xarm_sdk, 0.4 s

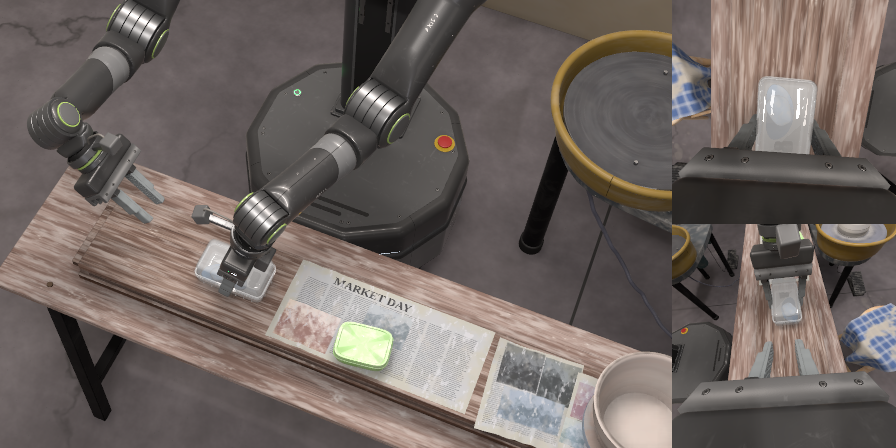R 619 -143 175, 0 71 -71, 100 0 0, 31. L 628 12 83, 0 -26 -97, -100 0 0, 67. Camera 1411 480 1679, -50 -18 -85, -39 92 3
right.set_servo_cartesian([619.4, -143.5, 174.9, 180.0, -45.0, 89.8])
right.set_gripper_position(239)
left.set_servo_cartesian([628.3, 12.1, 83.1, -179.9, -14.9, -89.8])
left.set_gripper_position(517)

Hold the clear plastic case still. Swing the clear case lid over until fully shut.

right.set_servo_cartesian([619.3, -143.5, 175.0, 180.0, -45.0, 89.8])
left.set_servo_cartesian([627.9, 16.4, 86.0, -179.8, -15.0, -89.9])
left.set_gripper_position(441)
